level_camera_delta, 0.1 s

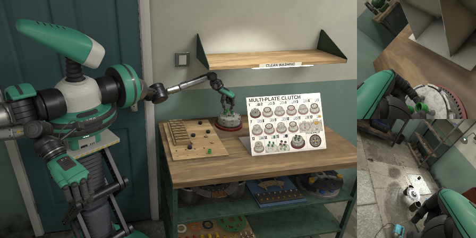R -252 523 567, 10 99 -9, 80 -13 -58, 5, tips 15 32 125, 16 61 126, 7 43 74, -10 40 66, -21 39 59. L 293 679 1510, 2 100 0, -99 2 11, 4, tips 15 -34 123, 16 -61 125, 7 -45 63, -10 -43 56, -22 -41 51. Base. Camera 801, 0 44 90, 100 0 0

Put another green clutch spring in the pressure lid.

R500500500500500500501t500500500i501500500m500500500r500500500l500500500 L500508500500500500496t501490497i502510497m500500500r500501500l500500500 B500500500
